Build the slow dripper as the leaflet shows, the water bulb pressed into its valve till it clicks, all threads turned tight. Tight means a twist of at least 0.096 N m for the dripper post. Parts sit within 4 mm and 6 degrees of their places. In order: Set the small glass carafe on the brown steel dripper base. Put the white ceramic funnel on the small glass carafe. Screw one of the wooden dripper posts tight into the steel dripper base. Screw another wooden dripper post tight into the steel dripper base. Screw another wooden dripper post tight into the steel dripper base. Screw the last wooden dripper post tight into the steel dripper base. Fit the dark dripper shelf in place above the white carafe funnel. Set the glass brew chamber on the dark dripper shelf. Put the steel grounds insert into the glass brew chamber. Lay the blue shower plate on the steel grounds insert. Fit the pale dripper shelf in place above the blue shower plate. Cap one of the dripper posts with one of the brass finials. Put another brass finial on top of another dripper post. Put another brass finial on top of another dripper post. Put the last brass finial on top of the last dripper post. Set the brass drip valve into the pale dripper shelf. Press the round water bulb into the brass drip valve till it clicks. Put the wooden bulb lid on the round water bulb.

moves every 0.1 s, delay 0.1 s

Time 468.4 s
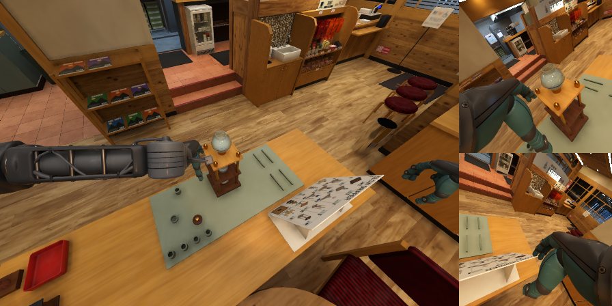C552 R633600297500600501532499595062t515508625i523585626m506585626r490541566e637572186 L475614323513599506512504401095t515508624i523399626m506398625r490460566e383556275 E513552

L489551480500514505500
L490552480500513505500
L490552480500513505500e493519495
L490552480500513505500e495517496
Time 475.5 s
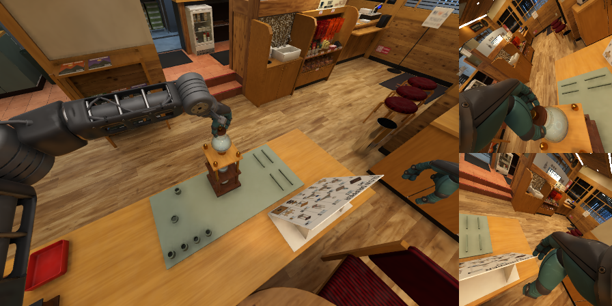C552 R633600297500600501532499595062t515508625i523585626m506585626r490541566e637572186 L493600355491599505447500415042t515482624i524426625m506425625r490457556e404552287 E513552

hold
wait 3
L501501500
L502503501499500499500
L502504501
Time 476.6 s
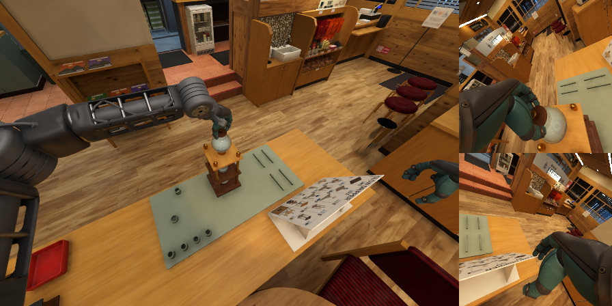C552 R633600297500600501532499595062t515508625i523585626m506585626r490541566e637572186 L493602355492600505447500415042t515482624i524426625m506425625r490457556e404553287 E513552

L500505500
L500504500
hold
hold
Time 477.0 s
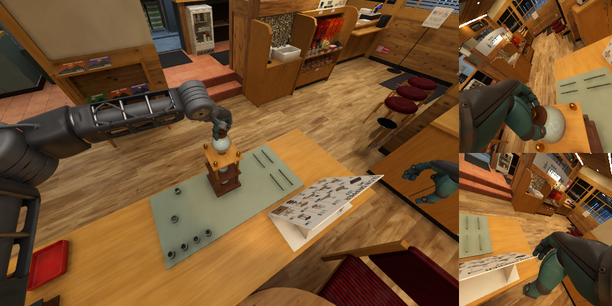C552 R633600297500600501532499595062t515508625i523585626m506585626r490541566e637572186 L493604355492600505447500415042t515482624i524426625m506425625r490457556e404554288 E513552

Lt500491499i500504500m500505499
Lt500497500i500501500m500502500
Lt500501500i500499500m500499500
L500499500t500503500i500497500m500497500
L500489500t500505500i500495500m500495500
L499478500t500508500i500491500m500491500r500502504
L495475499t500505500i500493500m500493500r500503506
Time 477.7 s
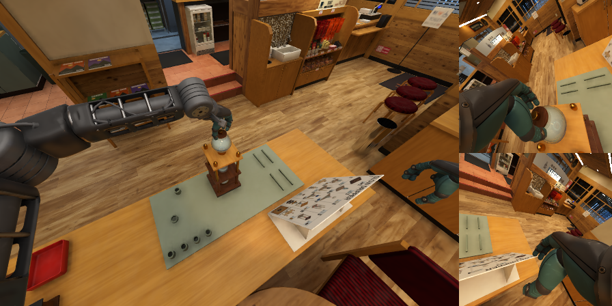C552 R633600297500600501532499595062t515508625i523585626m506585626r490541566e637572186 L493601355492600505447500415051t515487624i524421625m506421626r490457556e404554288 E513552

L487480498m500496500r500502508
L474488496e477495488
L462494494r500500504
L453498492
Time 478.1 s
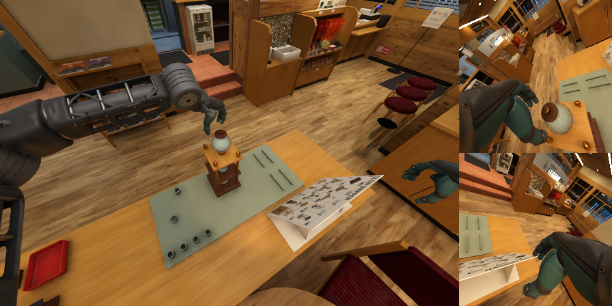C552 R633600298500600501532499595062t515508625i523585626m506585626r490541566e637572186 L485594353492600505447500415060t515491624i524416625m506415625r490460564e400551285 E513552

L449499491
L449498491
L451498492e466508474
L460499494e473506477
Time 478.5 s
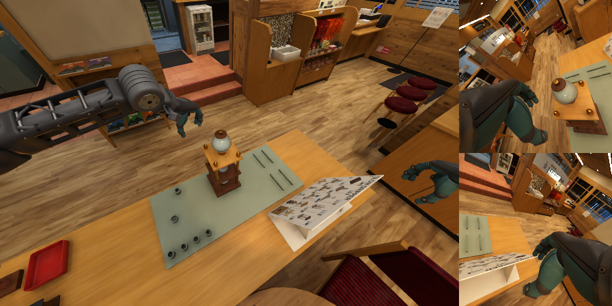C552 R633601297500600501532499595062t515508625i523585626m506585626r490541566e637572186 L464593350492600505447500415060t515491624i524416625m506415625r490460566e383555275 E513552

L471500495e482504483
L485500498
L495500499
hold
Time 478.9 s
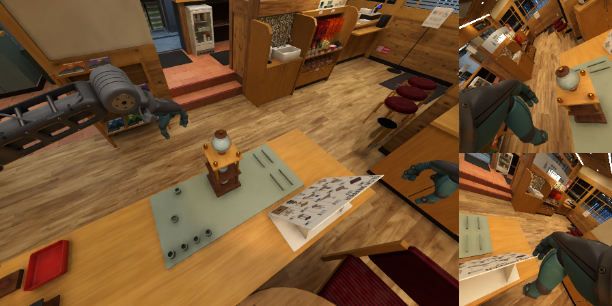C552 R633601297500600501532499595062t515508625i523585626m506585626r490541566e637572186 L454593348492600505447500415060t515491624i524416625m506415625r490460566e375557268 E513552

hold
hold
hold
hold
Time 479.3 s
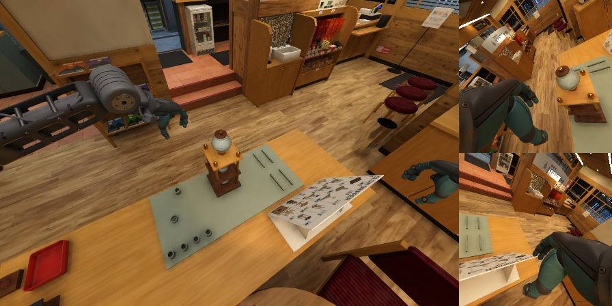C552 R633601297500600501532499595062t515508625i523585626m506585626r490541566e637572186 L454593348492600505447500415060t515491624i524416625m506415625r490460566e375557268 E513552

hold
hold
hold
hold
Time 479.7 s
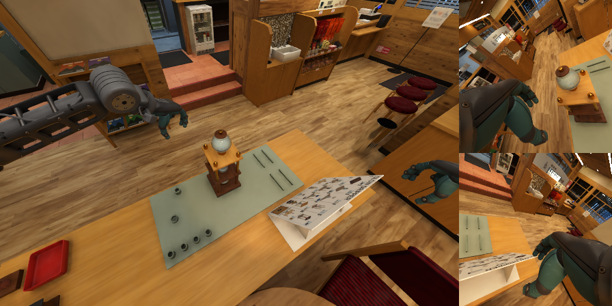C552 R633601297500600501532499595062t515508625i523585626m506585626r490541566e637572186 L454593348492600505447500415060t515491624i524416625m506415625r490460566e375557268 E513552

done
